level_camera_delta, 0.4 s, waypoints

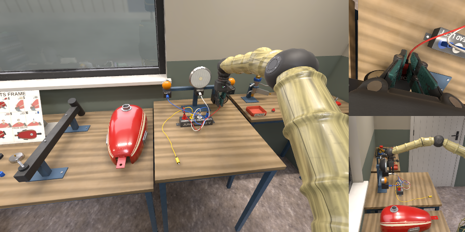R 288 495 860, 1 100 -5, -99 0 -11, 13. Camera 592, 0 57 82, 100 0 0

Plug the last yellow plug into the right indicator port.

R501495498500500500513
